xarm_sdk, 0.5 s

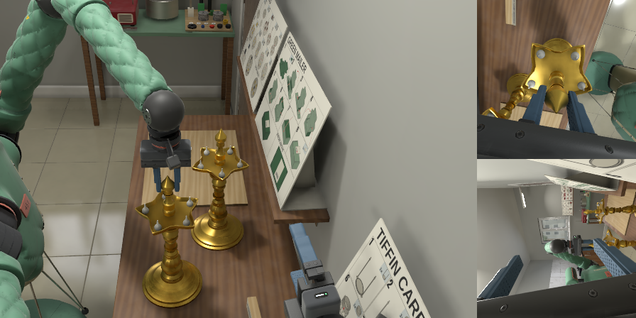R 624 -751 534, 15 99 7, 17 4 -98, 110. L 511 -324 361, 1 0 -100, -97 25 -1, 32. Camera 337 -1176 1087, 31 74 -59, 94 -34 5
right.set_servo_cartesian([623.9, -750.7, 533.6, -86.1, -9.2, -9.3])
right.set_gripper_position(850)
left.set_servo_cartesian([510.9, -323.5, 360.6, -179.6, 0.3, -104.6])
left.set_gripper_position(245)

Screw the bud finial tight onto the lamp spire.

right.set_servo_cartesian([624.6, -750.0, 533.7, -86.2, -9.1, -9.2])
left.set_servo_cartesian([511.2, -324.3, 361.1, -179.8, 0.2, -164.0])
left.set_gripper_position(0)
